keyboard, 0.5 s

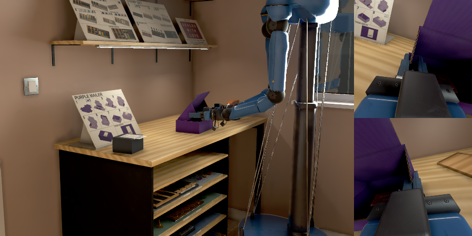R 180 382 2618, -89 7 46, 46 4 89, 6. L 94 381 2429, -93 7 37, 37 -4 93, 22. Base. Camera 493, 0 16 99, 100 -1 0

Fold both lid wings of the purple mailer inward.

R> x6 L> d26 r2 s11 z4
